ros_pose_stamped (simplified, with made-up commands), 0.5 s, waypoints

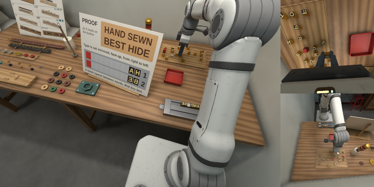R 649 114 77, 0 0 -100, -100 6 0, 17. Base. Camera -8 170 541, 54 16 -83, 29 -96 0
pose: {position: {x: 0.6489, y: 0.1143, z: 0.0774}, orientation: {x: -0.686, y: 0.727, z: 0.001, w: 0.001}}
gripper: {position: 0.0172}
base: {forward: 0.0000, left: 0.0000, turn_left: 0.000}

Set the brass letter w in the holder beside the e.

pose: {position: {x: 0.5668, y: 0.1057, z: 0.0790}, orientation: {x: -0.921, y: 0.390, z: 0.000, w: 0.003}}
gripper: {position: 0.0102}
